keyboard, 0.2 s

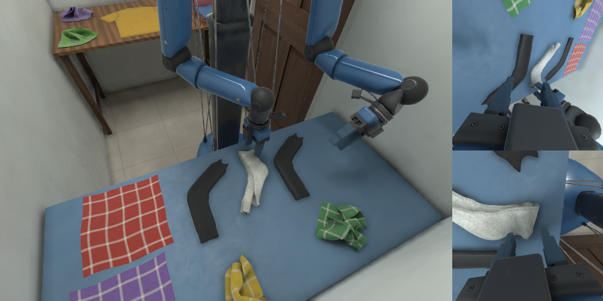R 117 650 513, 1 100 -1, -51 1 86, 47. L 365 531 442, -63 74 -23, -70 -67 -25, 51. Base. Camera 1444, 2 79 61, 100 -2 0

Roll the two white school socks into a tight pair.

R> a2 r15 s1 q4 z4
